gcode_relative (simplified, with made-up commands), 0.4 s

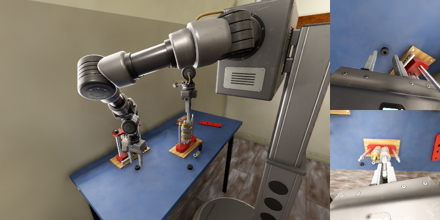R 342 23 235, 0 0 -100, 25 -97 0, 12. L 437 349 46, 0 0 -100, 97 26 0, 44. Base. Camera -82 706 553, 61 -70 -37, -76 -64 -5

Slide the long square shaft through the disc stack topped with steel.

T1 G91 G1 X0.0 Y-0.7 Z-26.1 A0.4 B0.0 C0.0 S0.0
